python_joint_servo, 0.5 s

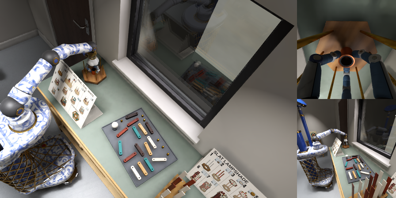R joints -18 66 -15 51 15 64 27, 673 132 66, 0 0 -100, 93 -37 0, 33, tips 0 -24 146, 21 12 145, -21 13 146. Torso joints 585. Base. Camera 64 -828 1423, 47 30 -83, 71 -69 15
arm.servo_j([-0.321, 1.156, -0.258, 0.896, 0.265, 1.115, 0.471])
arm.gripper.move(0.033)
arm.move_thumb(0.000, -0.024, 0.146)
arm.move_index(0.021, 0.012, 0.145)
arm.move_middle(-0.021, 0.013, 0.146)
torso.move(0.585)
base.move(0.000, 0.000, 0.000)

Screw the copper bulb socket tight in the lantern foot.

arm.servo_j([-0.400, 1.183, -0.456, 0.898, 0.472, 1.144, 1.524])
arm.gripper.move(0.018)
arm.move_thumb(0.000, -0.011, 0.140)
arm.move_index(0.004, 0.004, 0.137)
arm.move_middle(-0.004, 0.002, 0.137)
